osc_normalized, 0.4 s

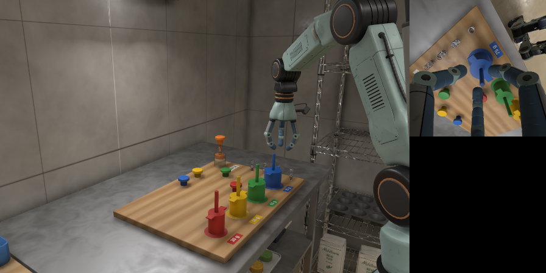R 385 -251 162, 0 0 -100, -48 88 0, 37, tips 0 -27 146, 23 13 146, -23 13 146. Base. Camera -92 721 477, 62 -74 -26, -76 -64 0

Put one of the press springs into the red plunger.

[-0.078, -0.261, -0.189, -0.001, 0.010, -0.407, 0.66, 0.000, 0.021, -0.001, -0.013, -0.005, -0.002, 0.014, -0.008, -0.002, 0.000, 0.000, 0.000]
